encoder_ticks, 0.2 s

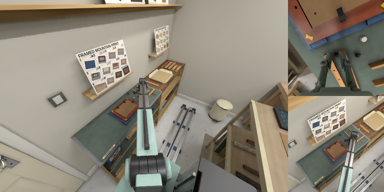R joints 54 85 143 143 5 -89 -124, 493 -578 39, 4 11 -99, 94 -35 0, 24. Torso joints 664. Base. Head -56 42. Camera 1 100 841, 41 -62 -67, -83 -55 0
2665,3011,143,143,2110,1040,636,24,664,0,0,2048,1406,2527

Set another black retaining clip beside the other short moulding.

2667,3011,143,143,2116,1040,633,0,664,0,0,2048,1406,2527
